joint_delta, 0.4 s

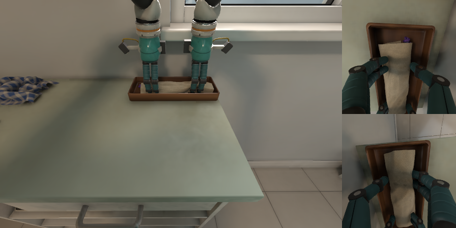R joints 84 27 -79 57 82 -74 -132, 587 -82 836, 11 -1 -99, -99 1 -11, 45, tips 0 -32 146, 12 31 147, -12 31 147. L joints 96 21 -106 51 -71 62 44, 584 57 834, 8 0 -100, 100 -2 8, 46, tips 0 32 146, 12 -31 147, -12 -31 147. Torso joints 486. Base. Head 0 42. Camera 192 0 1050, 74 0 -67, 0 -100 0

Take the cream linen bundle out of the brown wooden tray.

R517541480586480520561502t500499500i500501500m500501500 L531536486583473469557502t500501500i500500500m500500500 B500500500
